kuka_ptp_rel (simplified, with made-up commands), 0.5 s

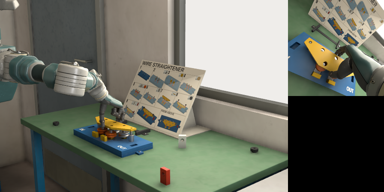R joints 82 97 -98 138 47 -57 63, 389 -307 82, -1 3 -100, 99 -14 -2, 63, tips 15 8 125, 23 85 126, 6 85 125, -10 43 56, -22 42 50. Torso joints 667. Base. Camera -767 -1571 602, 71 66 -23, 68 -74 -2

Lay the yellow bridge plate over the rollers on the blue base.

PTP_REL {A1 -1.79, A2 -0.87, A3 -1.73, A4 -0.83, A5 -3.59, A6 1.86, A7 2.23}
GRIP(47.9)
SET_thumb({thumb_x -1.2, thumb_y -4.1, thumb_z 2.1})
SET_index({index_x 1.3, index_y 2.1, index_z 0.3})
SET_middle({middle_x 0.1, middle_y 2.4, middle_z 1.7})
